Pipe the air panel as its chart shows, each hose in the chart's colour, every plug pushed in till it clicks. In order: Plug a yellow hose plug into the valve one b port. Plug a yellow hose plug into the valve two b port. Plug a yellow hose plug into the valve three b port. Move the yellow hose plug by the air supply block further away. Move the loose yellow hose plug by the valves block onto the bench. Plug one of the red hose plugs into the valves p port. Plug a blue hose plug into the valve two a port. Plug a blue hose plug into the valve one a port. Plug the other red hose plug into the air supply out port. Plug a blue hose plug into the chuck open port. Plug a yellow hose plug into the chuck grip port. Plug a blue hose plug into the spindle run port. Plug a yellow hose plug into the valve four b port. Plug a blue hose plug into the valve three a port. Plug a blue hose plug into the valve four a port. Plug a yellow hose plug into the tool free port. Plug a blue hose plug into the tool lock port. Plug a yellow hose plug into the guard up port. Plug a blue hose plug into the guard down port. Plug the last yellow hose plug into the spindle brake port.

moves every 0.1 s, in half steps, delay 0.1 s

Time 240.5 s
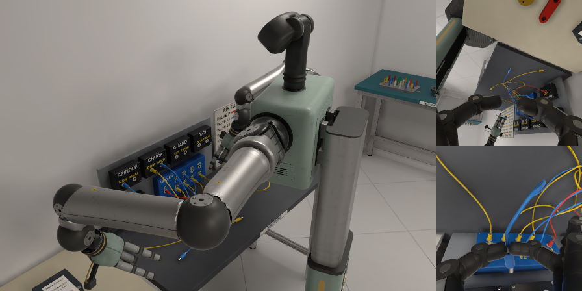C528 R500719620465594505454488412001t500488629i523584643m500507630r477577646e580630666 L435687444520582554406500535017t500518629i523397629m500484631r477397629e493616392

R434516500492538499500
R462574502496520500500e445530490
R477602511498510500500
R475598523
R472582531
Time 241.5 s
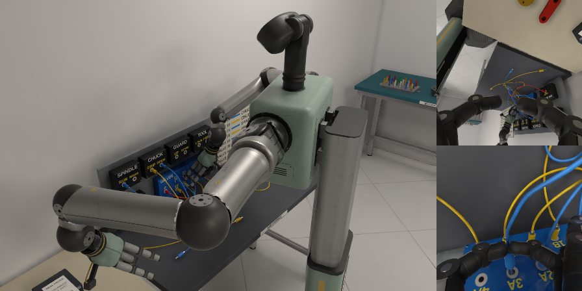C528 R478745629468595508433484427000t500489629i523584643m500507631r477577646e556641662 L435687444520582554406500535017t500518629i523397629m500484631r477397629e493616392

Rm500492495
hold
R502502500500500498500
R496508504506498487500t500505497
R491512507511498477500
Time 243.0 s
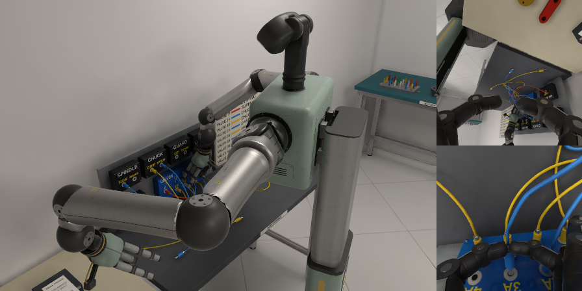C528 R474746632479597513433496426000t500489629i523584643m500507631r477577646e545642658 L435687444520582554406500535017t500518629i523397629m500484631r477397629e493616392

R499496506
Rt500506497m500490494r500500499
Rt500507496m500489493
Rt500508495m500487492
R498496504t500509494m500485490r500501500
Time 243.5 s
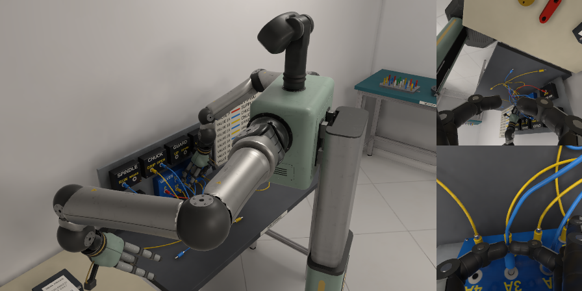C528 R474746632480597513433496426000t500489629i523584643m500507631r477577645e545642658 L435687444520582554406500535017t500518629i523397629m500484631r477397629e493616392

R498494504502502500500t500510494m500484489
R498490504e490490499
R498488504
R497488506
R495490507
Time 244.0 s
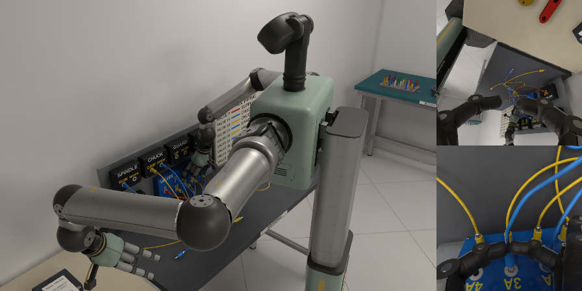C528 R474745632480597514433497426000t500489629i523584643m500507631r477578645e544641658 L435687444520582554406500535017t500518629i523397629m500484631r477397629e493616392

R493490507
R491490509
R491492509
hold
hold
R502500502500500500500
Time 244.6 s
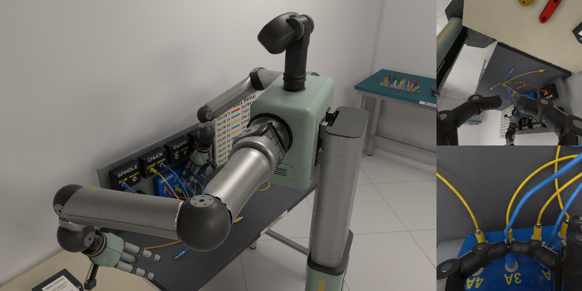C528 R473744633481597513433497426001t500489629i523584643m500507632r477578645e544640658 L435687444520582554406500535017t500518629i523397629m500484631r477397629e493616392

hold
hold
hold
R504498500500500500500
hold
hold
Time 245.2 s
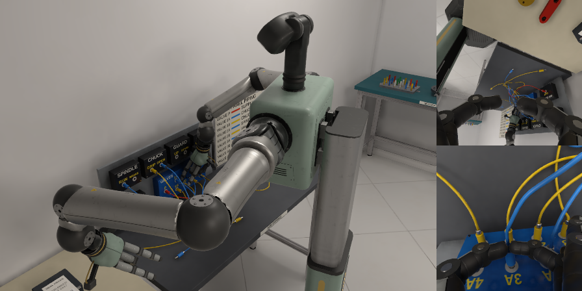C528 R473744633481597513433497426001t500489629i523584643m500507632r477578645e544640658 L435687444520582554406500535017t500518629i523397629m500484631r477397629e493616392

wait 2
Rt500509494i500503498m500485490r500502499
Rt500503497i500511492m500493494r500512494
Rt500497499i500517487m500503498r500514492
Rt500495500i500515489m500506499r500517489
Rt500495500m500507499
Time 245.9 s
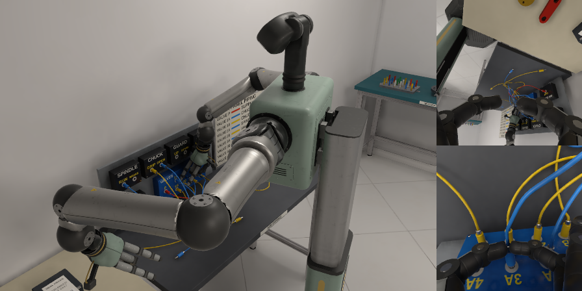C528 R473744633481597513433497426002t500489629i523590640m500508631r477586641e544640658 L435687444520582554406500535017t500518629i523397629m500484631r477397629e493616392

Rm500505500r500512492
R498498498t500499500i500505496m500502500r500512491
Ri500505495r500514489
R497496494499500508500i500506494r500515488
R499494492496500518500i500506494r500516486
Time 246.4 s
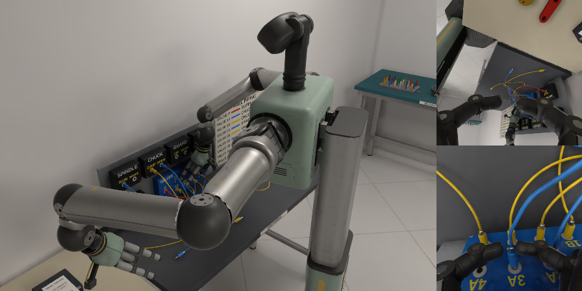C528 R474745634482597514432498426013t500484629i523600632m500514630r477591638e544640658 L435687444520582554406500535017t500518629i523397629m500484631r477397629e493616392

R501494490491498525500i500505495r500518484
R504494486489498527500i500504496r500519482
R507496489492498519500r500512488
R507498495r500502498
R504500500498500504500i500499501r500497503
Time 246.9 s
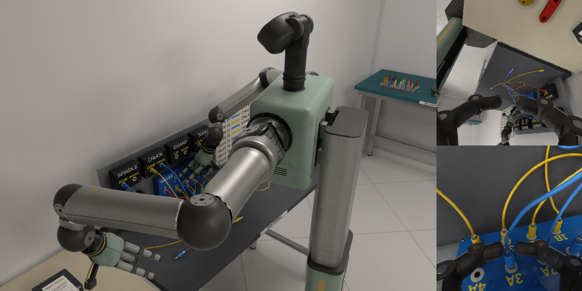C528 R474744631466594509434482427012t500484629i523604627m500514630r477606626e555641662 L435687444520582554406500534017t500518629i523397629m500484631r477397629e493616392

Ri500498502r500498502
R502500500r500499501
Rt500503500m500497500r500499500
Rt500505500m500496500
Rm500495500
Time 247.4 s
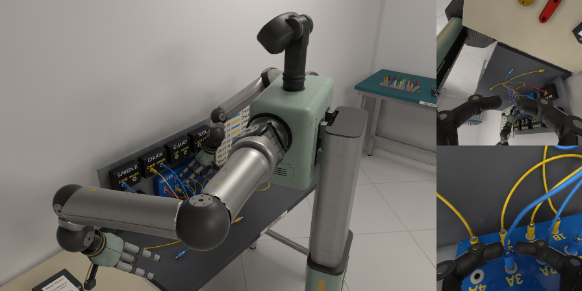C528 R474745631464593508434481427011t500485629i523603629m500514630r477602630e557642662 L435687444520582554406500535017t500518629i523397629m500484631r477397629e493616392

Rt500504500m500495500
Rt500504500m500495500
Rt500504500m500495500
Rt500504500m500495500
Rt500505500m500495500
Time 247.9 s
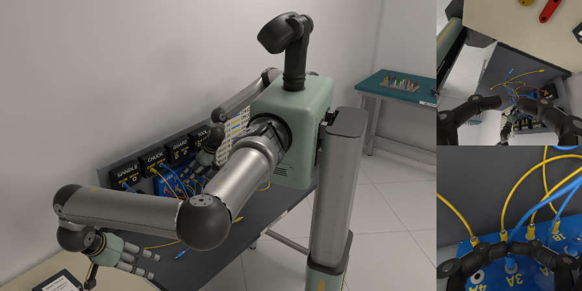C528 R475745631464593508434481427000t500490630i523603629m500507631r477598633e557642662 L435687444520582554406500535017t500518629i523397629m500484631r477397629e493616392

Rt500501499m500498499
Rt500505496i500498502m500492495r500503497
Rt500509494i500496503m500486491r500501500
Rt500511492i500494505m500483488r500497502
Ri500494505r500495504
Ri500494505r500494505
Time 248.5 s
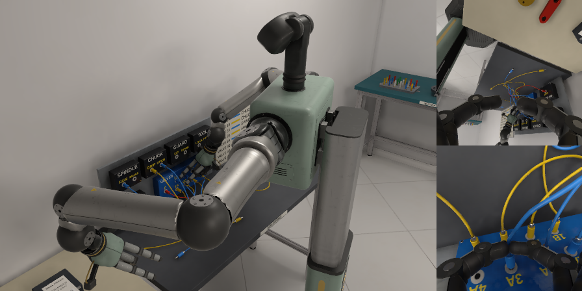C528 R475745631464593508434481427000t500491630i523599632m500507631r477597634e557642662 L435687444520582554406500535017t500518629i523397629m500484631r477397629e493616392

Rt500508495i500493505m500487493r500493505
Rt500506496i500493504m500491495r500495503
Ri500493504r500497502
Ri500493504r500496502
Ri500494503r500496502
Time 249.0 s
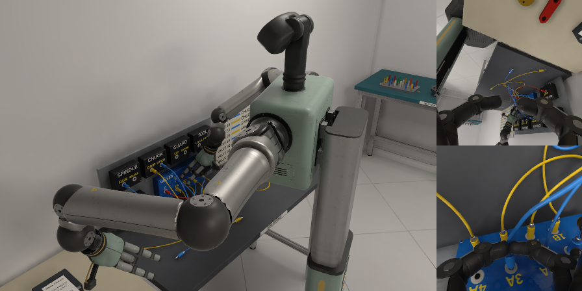C528 R475745631464593508434481427000t500491630i523589639m500507632r477589640e557642662 L435687444520582554406500535017t500518629i523397629m500484631r477397629e493616392

R500498502i500495503m500490494
Ri500496503r500496502
Ri500496502m500491495r500496502
R502498502i500495503m500489494r500496502
Rt500508495m500488493r500497501
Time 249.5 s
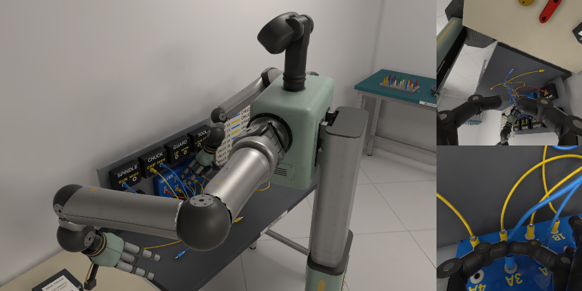C528 R474744631464593508434481427000t500491630i523581643m500507632r477582643e557642662 L435687444520582554406500535017t500518629i523397629m500484631r477397629e493616392

Rt500509494i500498501m500486491r500497501
Rt500510493m500484490r500497501
R500496504t500511493m500483489
R497494508500498500500
R492494513
